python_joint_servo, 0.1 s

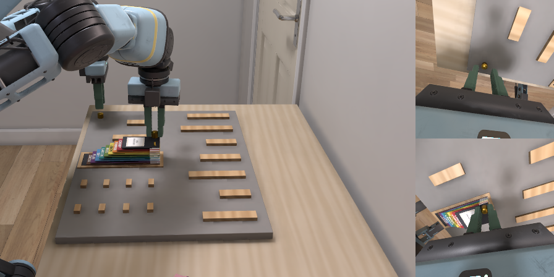R joints 157 -7 -120 78 -49 69 167, 496 78 884, -1 -1 -100, 99 -15 0, 15. L joints 126 76 -80 139 98 -97 61, 357 310 864, 1 0 -100, -3 -100 0, 28. Torso joints 288. Base. Camera 473 -1041 1410, 12 89 -44, 99 -12 3
right.servo_j([2.733, -0.124, -2.090, 1.364, -0.850, 1.213, 2.917])
right.gripper.move(0.015)
left.servo_j([2.198, 1.334, -1.401, 2.428, 1.708, -1.688, 1.069])
left.gripper.move(0.028)
torso.move(0.288)
base.move(0.000, 0.000, 0.000)

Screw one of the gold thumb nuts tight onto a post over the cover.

right.servo_j([2.719, -0.117, -2.073, 1.364, -0.874, 1.223, 2.815])
right.gripper.move(0.025)
left.servo_j([2.198, 1.333, -1.401, 2.427, 1.708, -1.688, 1.069])
